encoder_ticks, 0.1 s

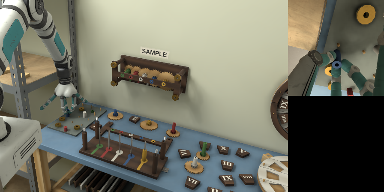R joints -4 54 86 0 41 146, 661 42 48, 0 0 -100, -79 -61 0, 13, tips 0 -14 148, 109 -36 132, 9 13 148, -8 12 149, -113 -37 129. Torso joints 778. Base. Camera -422 -462 688, 90 10 -43, 14 -99 6
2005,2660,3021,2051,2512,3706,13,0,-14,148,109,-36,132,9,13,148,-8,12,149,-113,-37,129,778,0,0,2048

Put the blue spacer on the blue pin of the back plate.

2005,2659,3022,2051,2512,3705,0,0,-1,139,109,-35,133,2,3,140,-1,1,140,-109,-35,133,778,0,0,2048
